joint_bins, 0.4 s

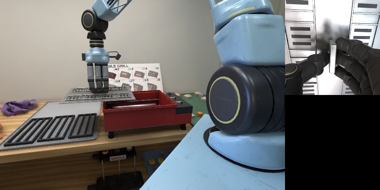R joints 46 25 48 111 -20 56 -128, 629 -61 199, -4 4 -100, -75 66 6, 5, tips 0 -15 175, 30 13 178, 0 14 178, -30 14 177. Torso joints 457. Base. Camera 66 360 372, 57 -76 -30, -80 -60 0

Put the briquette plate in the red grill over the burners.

169 104 134 158 144 116 90 0 128 128 128 128 128 128 128 128 128 128 128 128 128 128 128 128
